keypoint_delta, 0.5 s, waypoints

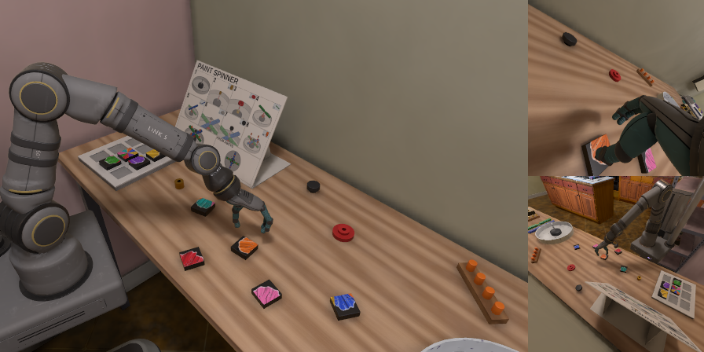R -19 652 677, -2 100 0, 99 2 -12, 50, tips 12 8 105, 17 70 105, 4 71 106. Base. Camera 1556, 1 60 80, 100 -2 0

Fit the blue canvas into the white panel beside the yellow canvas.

R666503350509501479499499519t500500500i500500500
